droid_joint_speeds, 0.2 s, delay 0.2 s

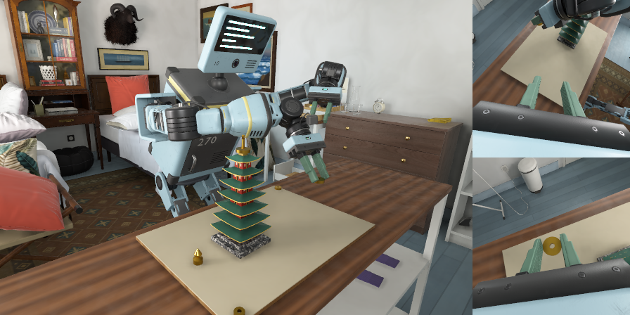R joints 126 20 -88 83 -126 82 73, 696 -100 198, 66 -11 -74, -16 -99 1, 32. L joints 144 49 -91 102 -60 62 -15, 533 122 314, 23 -63 -74, -94 -35 0, 37. Torso joints 362. Base. Camera 1113 -774 477, -72 64 -29, 66 75 2

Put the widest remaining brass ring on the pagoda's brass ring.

[0.23, 0.40, 0.22, 0.36, 0.28, 0.19, -0.26, 0.77, 0.00, 0.00, 0.00, 0.00, 0.00, 0.00, 0.00, 0.66, 0.000, 0.000, 0.000, 0.00]
